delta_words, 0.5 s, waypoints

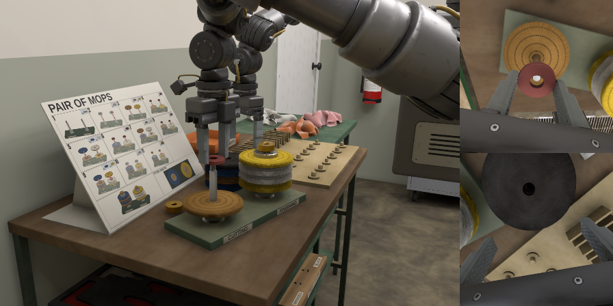R 40 282 1103, 0 100 0, -54 0 84, 110. L -32 242 811, 0 100 0, 67 1 75, 47. Camera 405, 0 28 96, 100 0 0

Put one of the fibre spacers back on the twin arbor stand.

R right 0 L left 1 down 32 tipaway 0 close 10
